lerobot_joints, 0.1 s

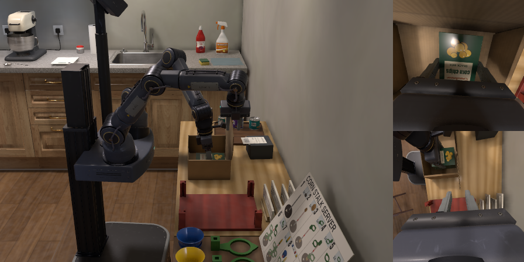R joints 6 36 -5 47 4 99 -103, 559 -290 288, -3 37 -93, 100 8 0, 32. L joints -40 57 2 84 -32 50 67, 463 -110 60, 17 1 -98, 8 -100 0, 88. Torso joints 476. Base. Camera 527 -1899 938, -6 92 -39, 100 7 0
{"right_j1.pos": 5.5, "right_j2.pos": 36.0, "right_j3.pos": -4.7, "right_j4.pos": 46.9, "right_j5.pos": 4.3, "right_j6.pos": 99.1, "right_j7.pos": -103.3, "right_grip.pos": 29, "left_j1.pos": -39.6, "left_j2.pos": 56.6, "left_j3.pos": 2.0, "left_j4.pos": 84.4, "left_j5.pos": -32.2, "left_j6.pos": 49.7, "left_j7.pos": 67.0, "left_grip.pos": 80, "t1.pos": 475.6, "forward.pos": 0.0, "left.pos": 0.0, "turn_left.pos": 0.0}

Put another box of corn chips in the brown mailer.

{"right_j1.pos": 5.5, "right_j2.pos": 36.0, "right_j3.pos": -4.7, "right_j4.pos": 46.9, "right_j5.pos": 4.3, "right_j6.pos": 99.1, "right_j7.pos": -103.3, "right_grip.pos": 29, "left_j1.pos": -39.5, "left_j2.pos": 56.7, "left_j3.pos": 2.0, "left_j4.pos": 84.4, "left_j5.pos": -32.1, "left_j6.pos": 49.7, "left_j7.pos": 66.9, "left_grip.pos": 100, "t1.pos": 475.6, "forward.pos": 0.1, "left.pos": 0.1, "turn_left.pos": 0.0}
